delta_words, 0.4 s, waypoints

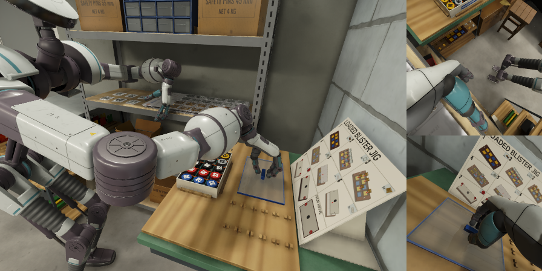R 262 468 646, 5 100 -2, 94 -5 -33, 22, tips 21 37 153, 33 79 155, 9 79 154. L -280 368 1078, -73 67 13, -52 -67 52, 119, tips 21 14 152, 30 -130 154, 6 -130 154. Base. Camera 1352, 2 44 90, 100 -4 0

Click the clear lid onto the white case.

R right 0 close 13t500507500i500493500m500492500 L right 0 B500500500
